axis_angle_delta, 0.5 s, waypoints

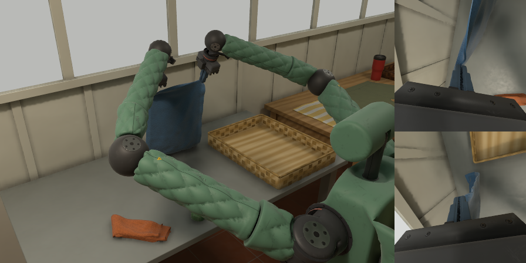R 913 -45 376, 43 0 -90, -90 1 -43, 3. L 918 217 376, 44 -1 -90, -90 1 -44, 3. Base. Camera -366 925 932, 72 -53 -46, -60 -80 -2

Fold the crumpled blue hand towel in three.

right position: -10.4 0.1 -10.5; rotation: 0.02 1.00 -0.02 9.0; gripper: 0.1
left position: -10.3 0.3 -10.6; rotation: 0.06 1.00 0.00 8.9; gripper: 0.0
base: 0.0 0.0 0.0
